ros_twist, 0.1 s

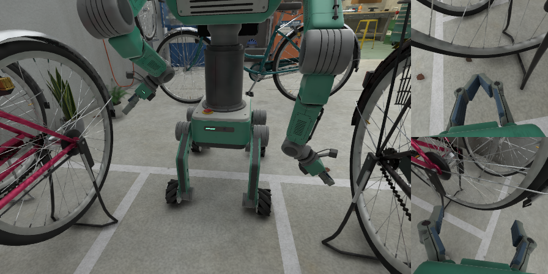R 144 -392 423, 26 -73 -64, -94 -33 0, 116. L 206 429 179, 0 70 -71, 100 -1 -1, 0. Base. Camera 907 103 724, -86 -18 -47, -19 98 -3

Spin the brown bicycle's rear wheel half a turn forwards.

right_twist: {linear: {x: 0.000, y: 0.000, z: 0.000}, angular: {x: 0.00, y: 0.00, z: 0.00}}
right_gripper: {position: 0.116}
left_twist: {linear: {x: -0.061, y: 0.152, z: -0.167}, angular: {x: 0.00, y: 0.00, z: 0.00}}
left_gripper: {position: 0.000}
cmd_vel: {linear: {x: 0.000, y: 0.000}, angular: {z: 0.00}}
